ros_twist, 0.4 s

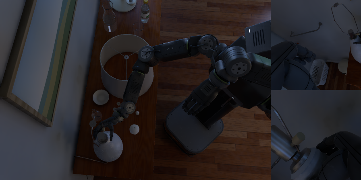R 725 -231 349, 74 67 3, 67 -74 -2, 62, tips 13 1 105, 17 73 106, 3 77 105, -10 80 102, -23 79 90. L 409 -44 761, 0 0 -100, -100 0 0, 81, tips 13 10 103, 18 -89 104, 3 -89 105, -11 -90 102, -24 -88 86. Camera 743 23 1554, -24 -27 -93, -76 65 1

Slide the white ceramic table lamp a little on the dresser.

right_twist: {linear: {x: -0.016, y: 0.002, z: 0.002}, angular: {x: 0.00, y: -0.01, z: 0.39}}
right_gripper: {position: 0.047}
right_thumb: {thumb_x: 0.000, thumb_y: 0.000, thumb_z: 0.000}
right_index: {index_x: 0.000, index_y: 0.000, index_z: 0.000}
right_middle: {middle_x: 0.000, middle_y: 0.000, middle_z: 0.000}
right_ring: {ring_x: 0.000, ring_y: 0.000, ring_z: 0.000}
right_little: {little_x: 0.000, little_y: 0.000, little_z: 0.000}
left_twist: {linear: {x: 0.001, y: 0.001, z: 0.000}, angular: {x: 0.00, y: 0.00, z: 0.00}}
left_gripper: {position: 0.081}
left_thumb: {thumb_x: 0.000, thumb_y: 0.000, thumb_z: 0.000}
left_index: {index_x: 0.000, index_y: 0.000, index_z: 0.000}
left_middle: {middle_x: 0.000, middle_y: 0.000, middle_z: 0.000}
left_ring: {ring_x: 0.000, ring_y: 0.000, ring_z: 0.000}
left_little: {little_x: 0.000, little_y: 0.000, little_z: 0.000}
